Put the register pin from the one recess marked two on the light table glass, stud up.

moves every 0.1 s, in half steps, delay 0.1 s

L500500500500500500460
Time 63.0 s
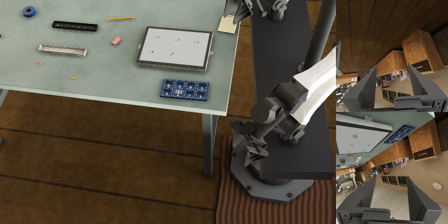C557 R530803542423538449538462415075 L527804397437570466539491408075

L491504511500504500460
L478508531500510503460
L460516561501518502463
L447526593504526502500
L439532614506530501500
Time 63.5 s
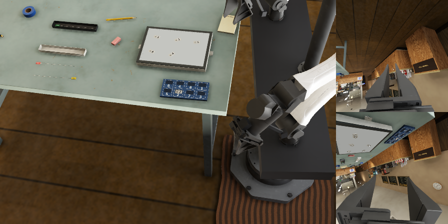C557 R530803542423538449538462415075 L524805403434570472530491405016

L434532620506530501500
L427520620505528506500
L420506621505526511500
L413502625508528514500
L411500629511532515500
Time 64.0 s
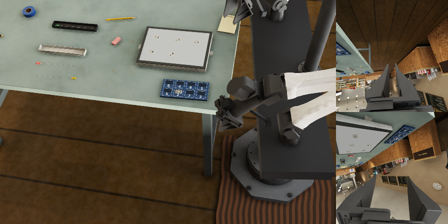C557 R530803542423538449538462415075 L513810427431572494503494400016

L405498634510536517500
L400498637510540517500
L395496641510542520500
L394500647511542519500
L396504650511544519500
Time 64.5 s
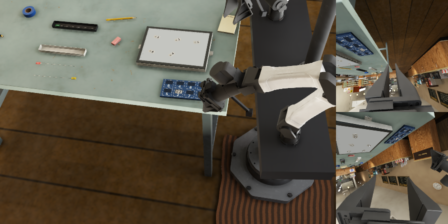C557 R530803542423538449538462415075 L501816451432572513478497402016

L400508652511546519500
L406512646513546518500
L416516636512544516500
L426518616512534516500
L438520595
